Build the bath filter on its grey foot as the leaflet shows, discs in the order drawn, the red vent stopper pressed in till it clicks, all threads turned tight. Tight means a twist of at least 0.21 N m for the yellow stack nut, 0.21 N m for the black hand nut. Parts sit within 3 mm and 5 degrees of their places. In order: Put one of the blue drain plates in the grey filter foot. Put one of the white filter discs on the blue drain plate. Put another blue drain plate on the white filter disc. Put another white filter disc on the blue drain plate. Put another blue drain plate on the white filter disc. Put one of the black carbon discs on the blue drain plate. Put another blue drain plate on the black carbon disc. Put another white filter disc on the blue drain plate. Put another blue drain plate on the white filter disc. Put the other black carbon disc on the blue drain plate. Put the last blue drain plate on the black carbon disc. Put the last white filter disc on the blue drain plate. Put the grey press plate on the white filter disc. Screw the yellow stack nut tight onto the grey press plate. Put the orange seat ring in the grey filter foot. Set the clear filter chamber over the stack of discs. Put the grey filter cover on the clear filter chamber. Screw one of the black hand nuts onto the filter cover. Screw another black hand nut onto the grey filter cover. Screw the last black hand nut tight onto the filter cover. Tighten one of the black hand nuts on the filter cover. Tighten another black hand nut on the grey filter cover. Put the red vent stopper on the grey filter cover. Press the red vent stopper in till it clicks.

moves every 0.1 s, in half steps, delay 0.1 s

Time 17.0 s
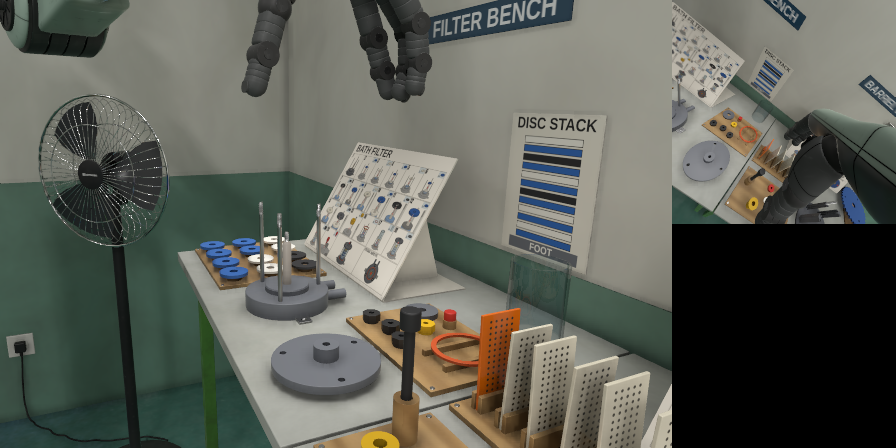C513 R499490370500600500590500544115t519487648i527625649m505626650r484626645e419470407

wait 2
Ri501500500m501500500r500488501
Ri502500500m502500500r500451492
Ri503500500m502500500r502429465
Rm502500500r503438437
Rr503470443
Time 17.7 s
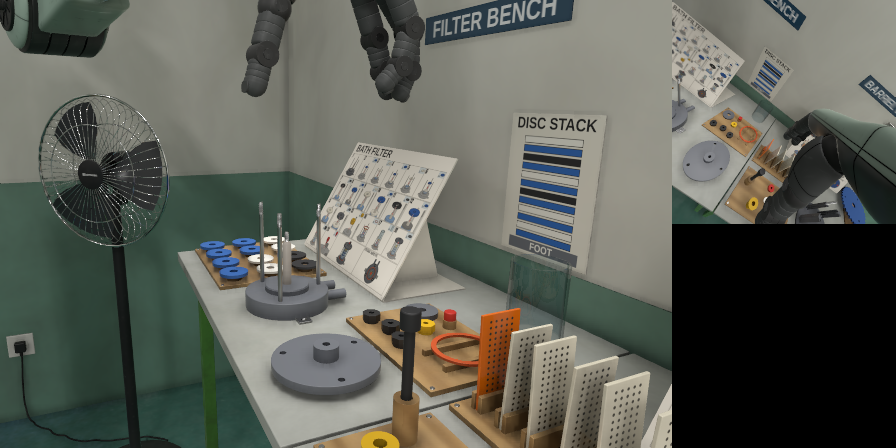C513 R499490370500600500590500544115t519487648i530625649m507626650r484564626e419470407

hold
Rr500500491
Rr500500498
B496500497
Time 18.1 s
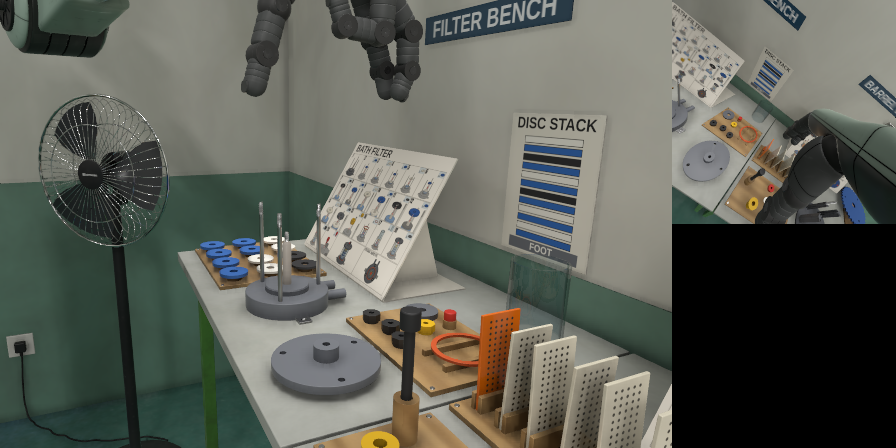C513 R499490370500600500590500544115t519487647i530625649m508626650r486548580e419470407

B487500488
B474501477
R491496493 B462501466
B454502460
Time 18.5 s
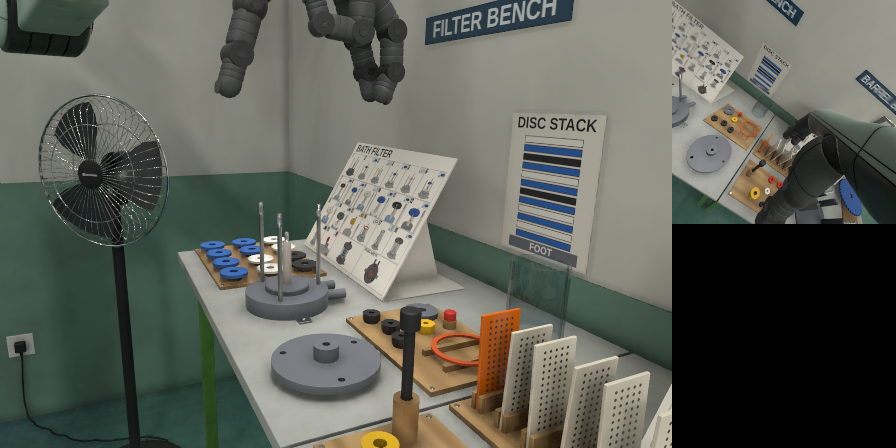C513 R488491359499600499592501540115t519487647i530625649m508626650r486548580e406470397

R490496496 B449502455
R496498500 B447502454
B449502456
B455502460
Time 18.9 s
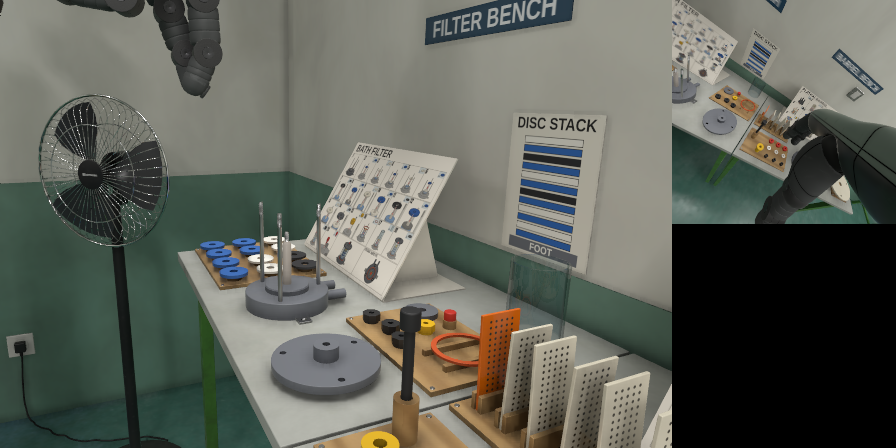C513 R450490330500600500596500527115t519487647i530625649m508626650r486548580e375470379

B464501468
B475501478
R509502505 B488500489
R514502507 B498500495
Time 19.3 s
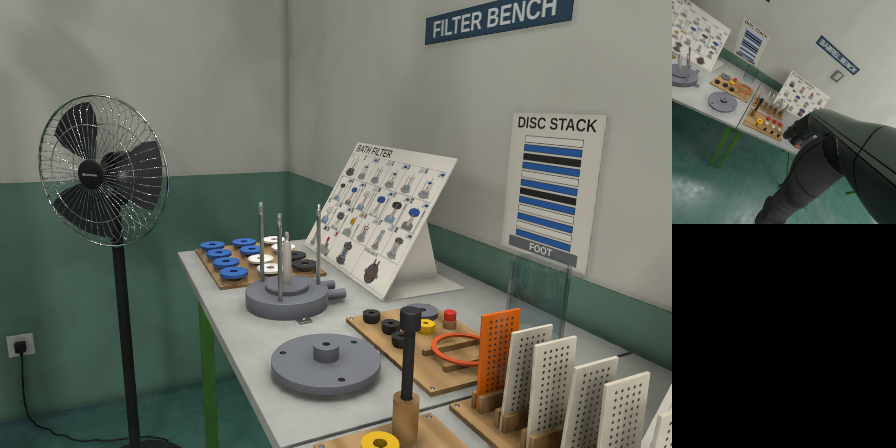C513 R424490315501600500598499518115t519487647i530625649m508626650r486548580e358470372

B503500490
R505502502 B506500478
R494500496 B508500467
R491498495 B510500459
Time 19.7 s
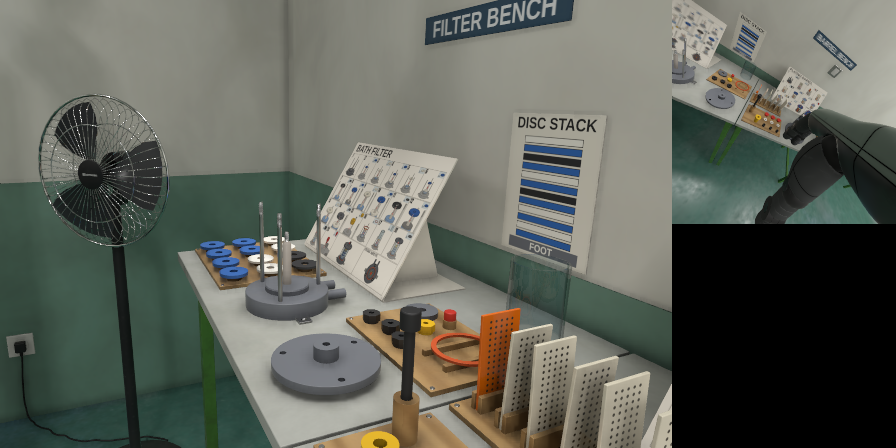C513 R422490310500600500599500514115t519487647i530625649m508626650r486548580e356470369

R495500498 B512500452
B513500446
R503500501 B515500441
B516499438
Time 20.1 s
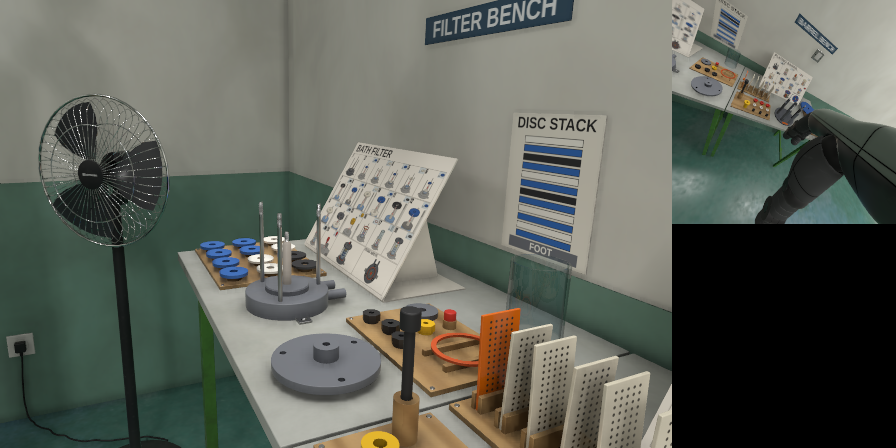C513 R404490293500600500600500499115t519487647i530625649m508626650r486548580e349470361

B516499436
B515499438
B515499440
B514499443
